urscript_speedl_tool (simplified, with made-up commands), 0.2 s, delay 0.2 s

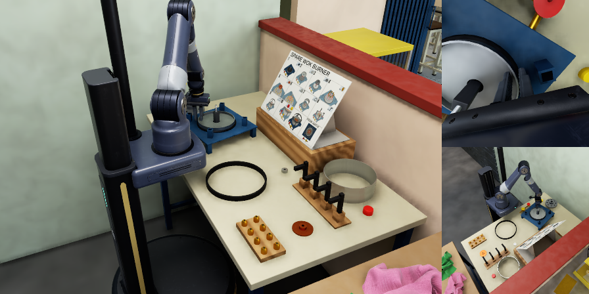R -126 884 1693, 2 100 -1, -98 2 21, 15. Base. Camera 965, -1 53 85, 100 2 0

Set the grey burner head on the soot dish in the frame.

speedl(in_tool([-0.003, -0.001, -0.079, -0.01, -0.02, 0.00]), a=5)
rq_move(219)
set_base([0.000, 0.000, 0.00])
